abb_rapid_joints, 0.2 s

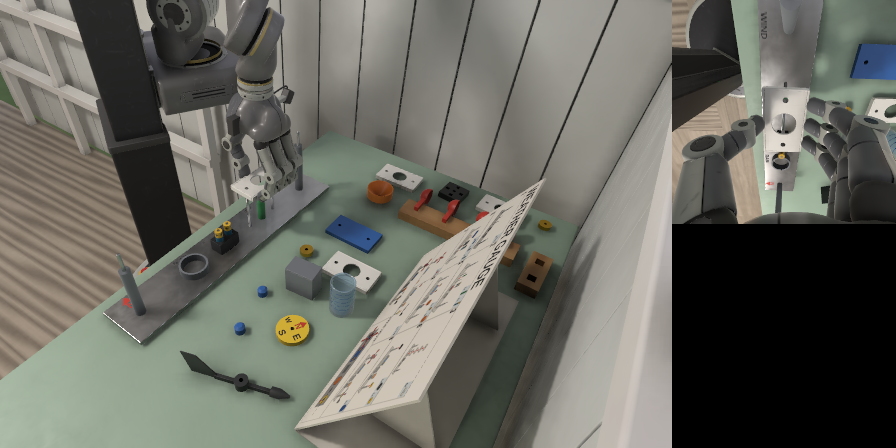R joints 31 15 -54 142 10 35 -49, 87 -321 116, -5 0 -100, 47 -88 -2, 52, tips 0 -38 175, 30 37 178, 0 37 178, -30 37 177. Torso joints 759. Base. Camera -125 -1028 665, 36 64 -68, 89 -45 4
MoveAbsJ [31.4,15.3,-54.3,142.3,10.4,35.0,-48.6], vmax, fine, tool0;
g_MoveTo 51.9;
Set_thumb [0.0,-38.1,174.6];
Set_index [30.3,37.2,177.6];
Set_middle [0.0,37.1,177.6];
Set_ring [-30.3,37.1,177.5];
Set_torso [758.6];
Set_base [0.0,0.0,0.0];

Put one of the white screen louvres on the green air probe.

MoveAbsJ [31.4,15.4,-54.1,142.5,10.6,34.7,-48.6], vmax, fine, tool0;
g_MoveTo 37.1;
Set_thumb [0.0,-13.2,167.6];
Set_index [30.3,22.7,174.6];
Set_middle [0.0,22.6,174.6];
Set_ring [-30.3,22.6,174.5];
Set_base [0.2,0.0,0.0];
